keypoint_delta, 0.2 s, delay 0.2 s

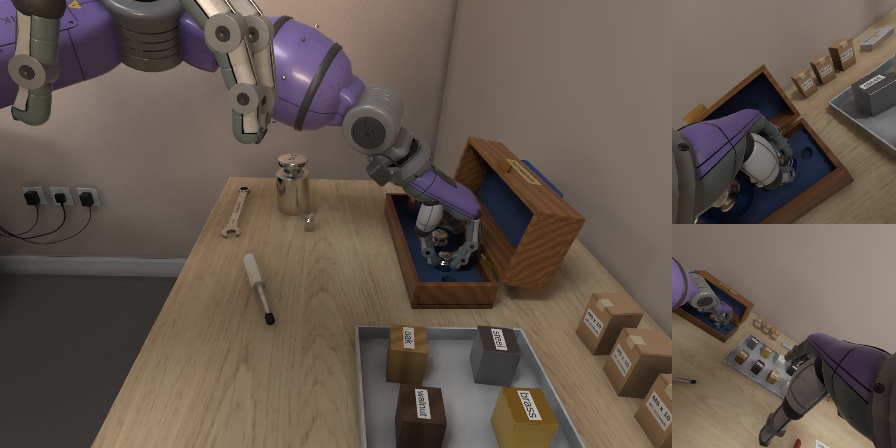R -101 63 227, 0 100 0, 100 0 1, 96, tips 15 -12 123, 21 106 124, 4 106 125, -13 107 122. L 165 340 498, 5 100 -1, -100 5 3, 14, tips 15 -31 124, 24 -60 125, 7 -61 125, -10 -43 56. Camera 380, 2 50 86, 100 -3 0

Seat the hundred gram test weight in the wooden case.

R500500500 L500500500495500500504500500t500501500i500499500m500499500r500500500
